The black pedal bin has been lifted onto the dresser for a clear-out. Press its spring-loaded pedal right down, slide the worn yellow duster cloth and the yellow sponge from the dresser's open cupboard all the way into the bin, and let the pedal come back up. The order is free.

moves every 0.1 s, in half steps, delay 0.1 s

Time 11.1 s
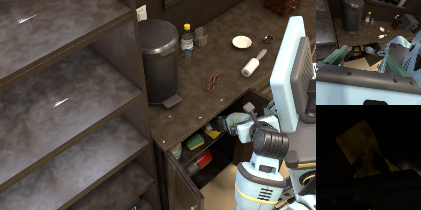C550 R549950597468570564590500544042e615860530 L560728432492552585597486517110e549762342

R504508496498500498490
R504508496498500498490
R504508498498500498490
R504508498498500498490
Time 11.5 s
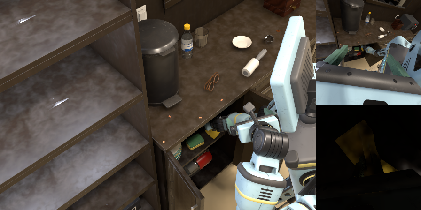C550 R549950597468570564590500544023e615860530 L560728432492552585597486517110e549762342

R504508498498500498491
R502508496498500498493
R502508496498500500495
hold
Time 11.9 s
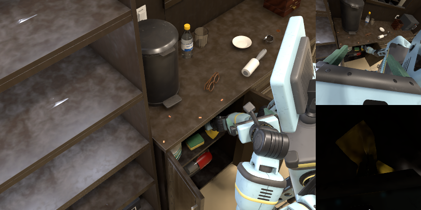C550 R550950597469571564590500544004e615860530 L560728432492552585597486517110e549762342

hold
hold
R502508496498500498490
hold
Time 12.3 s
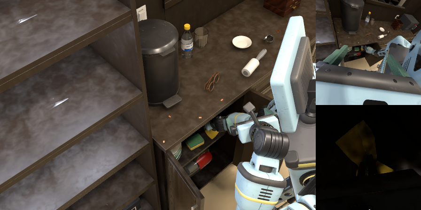C550 R550950597468570564590500544003e615860530 L560728432492552585597486517110e549762342

hold
R504506496
R505490491e518508482
R507472487500500500500e542514474
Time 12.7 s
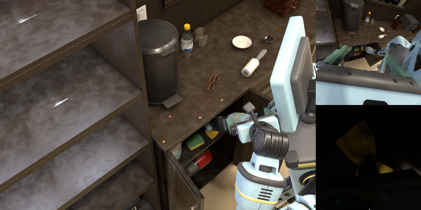C550 R550950597469571563590500544003e615860530 L560728432492552585597486517110e549762342

R510450479
R513440465
R515436446
R518438430502500502500
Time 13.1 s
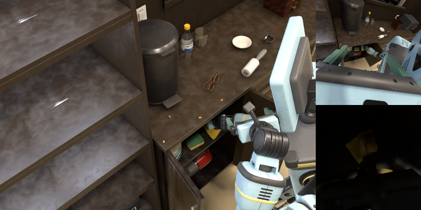C550 R552939591469571563590500544003e627863524 L560728432492552585598486517110e548762342

R518446416504498502500
R516452408506496501500e552500429
R511458401504486502500e556494433
R507464397504476502500
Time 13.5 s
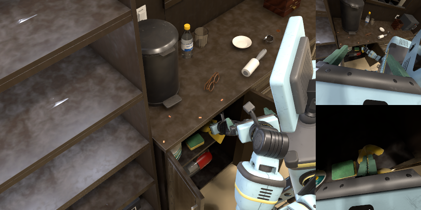C550 R555928572466569564588500547003e641864511 L560728432492552585598486517110e548762342

R503468401504468504500
R499472406502464504500
R498476414502462502500
R497478420502462502500
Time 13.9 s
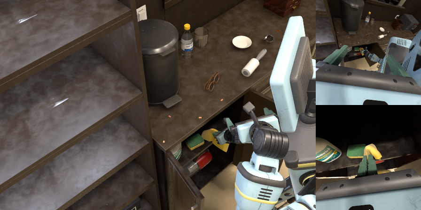C550 R556921551450566556574500567003e654861504 L560728432492552585598486517110e549762342

R497480426500464502500e541484512
R496484434500466502500
R497486444500470502500
R498490452500476502500
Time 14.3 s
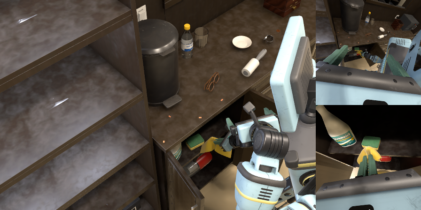C550 R555917536437565542555500584003e663857506 L560728432492552585597486517110e549762342

R496492460500480502500
R497492468500482500500
R499496484
R500500496500496500500
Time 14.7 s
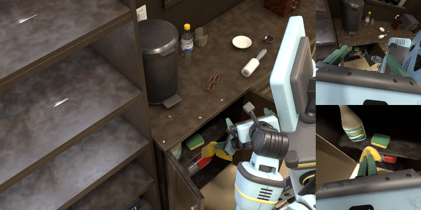C550 R555915528431565533542500591003e667856511 L560728432492552585597486517110e549762342

hold
hold
hold
hold
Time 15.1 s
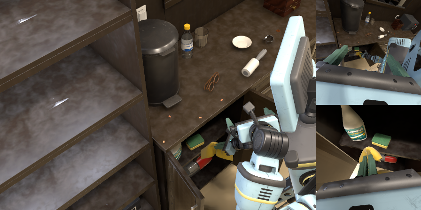C550 R555915528431565532542500591003e667856512 L560728432492552585597486517110e549762342

hold
hold
hold
hold
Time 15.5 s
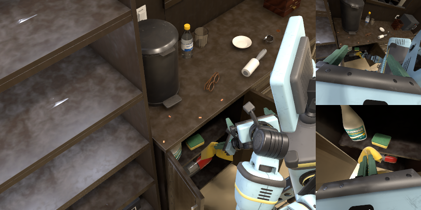C550 R555915528431565532542500591003e667856512 L560728432492552585597486517110e549762342

hold
hold
hold
hold
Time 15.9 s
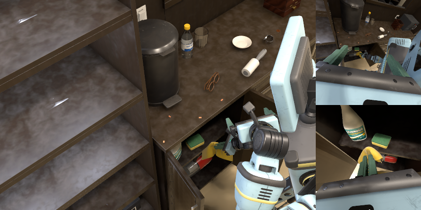C550 R555915528431565532542500591003e667856512 L560728432492552585597486517110e549762342

hold
hold
hold
hold
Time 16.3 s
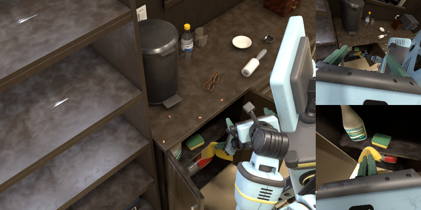C550 R555915528431565532542500591003e667856512 L560728432492552585597486517110e549762342

hold
hold
hold
hold
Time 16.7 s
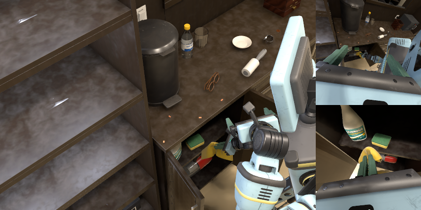C550 R555915528431565532542500591003e667856512 L560728432492552585597486517110e549762342

hold
hold
hold
hold
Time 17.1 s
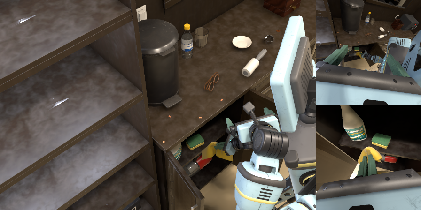C550 R555915528431565532542500591003e667856512 L560728432492552585597486517110e549762342

hold
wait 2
R503478486496494502500
R505456471493488507500
R509442461489480509500 L500500500
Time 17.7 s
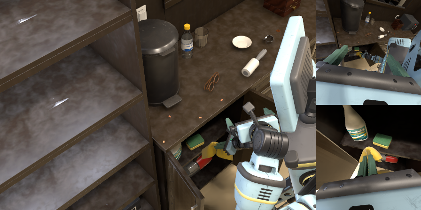C550 R555911526429564529539502592003e668855513 L560728432492552585597486517110e549762342

R508436457487476511500
R504432453485472513500e526472564
R500434454485470513500
R498442454483468512500
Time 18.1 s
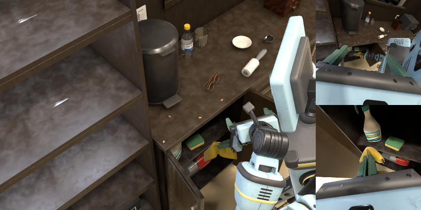C550 R556898516420560509522514597003e674850524 L559728432492552585597486517110e549762342

R498450458483466510500
R495458464483466510500
R493462466481468510500
R491466469481466508500
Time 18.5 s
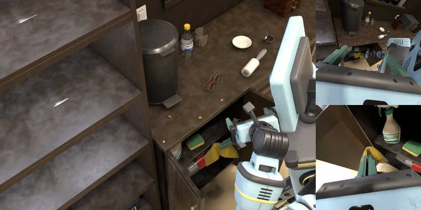C550 R556887508417553483496526596003e673843544 L560728432492552585597486517110e549762342

R489470471483466508500
R486474473482466506500
R486474475480466502500
R484472477480466500500
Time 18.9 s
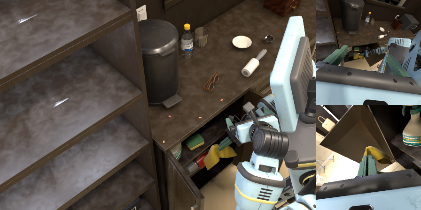C550 R553881501422545456472538588003e661835564 L560728432492552585597486517110e549762342

R482472478482468498500
R482472484486472495500
R483472488489478493500
R485470489493482493500
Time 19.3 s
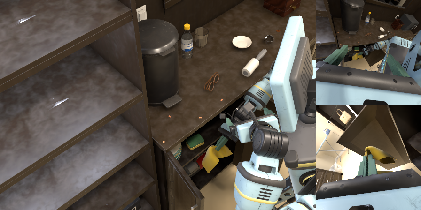C550 R549874497435540435455549575003e640823579 L559728432492552585597486517110e549762342

R485470491495486492500
R485468493497490492500
R485466493499492492500
R485462493501494492500
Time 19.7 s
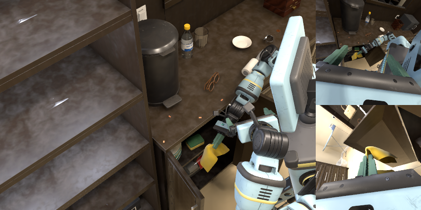C550 R546868496444541428452554569003e625812585 L560728432492552585597486517110e549762342

R480452496505498489500
R472440499507502487500e469452509
R466426503513508485500e478460506
R461414510517514484500
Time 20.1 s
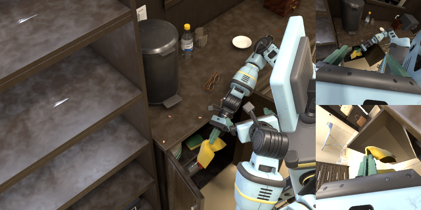C550 R541856495447549430457555571003e616801588 L560728432492552585597486517110e549762342

R454410522521520484500
R451412533521524486500
R449418541523528490500
R450428549523530492500
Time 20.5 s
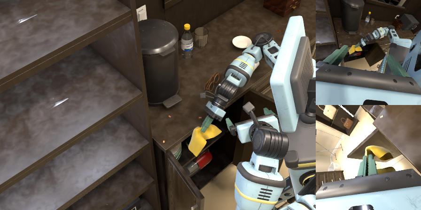C550 R531837501444564447475547584003e612794588 L560728432492552585597486517110e549762342

R449438557522530494500
R451448561520532496500
R455458562520534498500
R458466564520534500500
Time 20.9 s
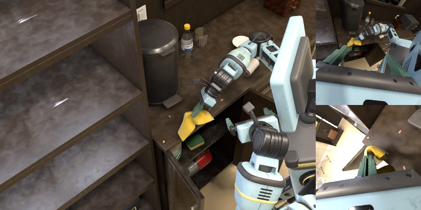C550 R521824513438573472498534594003e606791587 L560728432492552585597486517110e549762342

R462472564518532502500
R465478561518532502500
R467484561520534502500e469492489
R471488559520534500500e467492487
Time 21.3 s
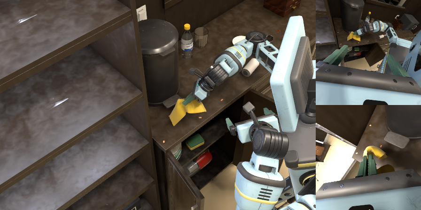C550 R513819526433575498521521596003e600789586 L560728432492552585597486517110e549762342

R475490554518532500500
R478492550518530500500
R482496544516528501500
R485498537514524499500
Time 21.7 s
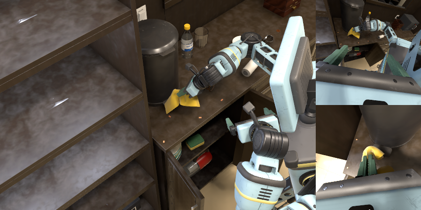C550 R508817538436573524543508590003e594788583 L560728432492552585597486517110e549762342

R489500531512520499500
R492500525512516499500e481492490
R495500514508510499500e487490493
R499498506
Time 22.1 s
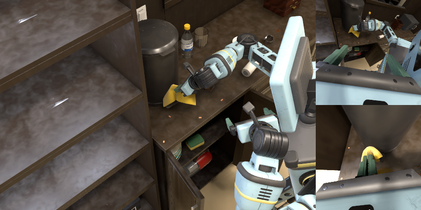C550 R506817544441571538555501584003e589788581 L560728432492552585597486517110e549762342

R500500502500502500500
hold
hold
hold
